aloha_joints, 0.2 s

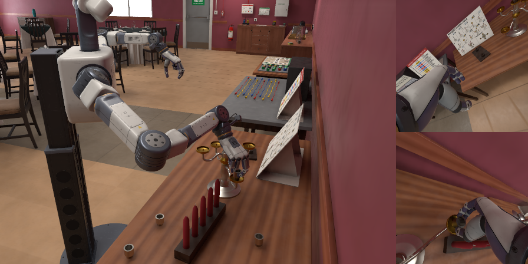R joints 51 50 -57 100 30 -101 97, 573 -358 178, 1 0 -100, 49 -87 0, 21, tips 13 28 124, 24 64 125, 6 64 124, -10 42 56, -22 42 51. L joints 39 104 -32 120 106 -54 -4, 429 400 373, 0 0 -100, -91 42 0, 55, tips 15 -12 125, 24 -82 125, 6 -82 126, -10 -40 66, -21 -39 59. Torso joints 719. Base. Camera 223 -1291 769, 19 90 -40, 98 -20 2
[0.682, 1.820, -0.562, 2.092, 1.848, -0.947, -0.075, 0.58, 0.015, -0.012, 0.125, 0.024, -0.082, 0.125, 0.006, -0.082, 0.126, -0.010, -0.040, 0.066, -0.021, -0.039, 0.059, 0.893, 0.875, -1.001, 1.746, 0.520, -1.762, 1.698, 0.22, 0.013, 0.028, 0.124, 0.024, 0.064, 0.125, 0.006, 0.064, 0.124, -0.010, 0.042, 0.056, -0.022, 0.042, 0.051, 0.719, 0.000, 0.000, 0.000]

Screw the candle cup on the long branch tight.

[0.681, 1.818, -0.561, 2.091, 1.847, -0.948, -0.074, 0.58, 0.015, -0.012, 0.125, 0.024, -0.082, 0.125, 0.006, -0.082, 0.126, -0.010, -0.040, 0.066, -0.022, -0.039, 0.059, 0.901, 0.840, -0.995, 1.711, 0.514, -1.820, 1.743, 0.07, 0.019, 0.045, 0.120, 0.022, 0.055, 0.123, 0.006, 0.060, 0.123, -0.010, 0.043, 0.056, -0.021, 0.041, 0.051, 0.719, 0.000, 0.000, 0.000]
